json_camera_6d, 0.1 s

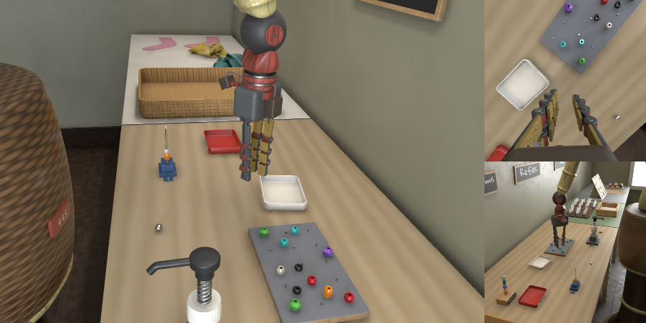R 21 13 846, -6 88 47, -61 35 -72, 28. Camera 531, 5 -88 -47
{"arm": {"position": [0.021, 0.013, 0.846], "rotation": [0.794, 0.329, -0.511, -0.605, 0.347, -0.717], "gripper": 0.028}}

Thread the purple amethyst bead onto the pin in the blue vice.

{"arm": {"position": [0.061, 0.042, 0.820], "rotation": [0.733, 0.351, -0.583, -0.678, 0.316, -0.663], "gripper": 0.028}}
